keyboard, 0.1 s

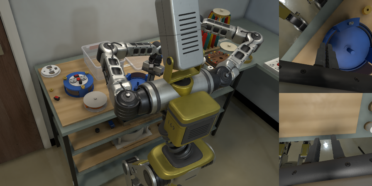R 333 719 1148, 0 100 0, 77 0 64, 26. L 114 826 1005, -13 97 -23, -86 1 51, 4. Base. Camera 1705, 5 66 75, 100 -7 0

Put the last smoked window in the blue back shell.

L> z14
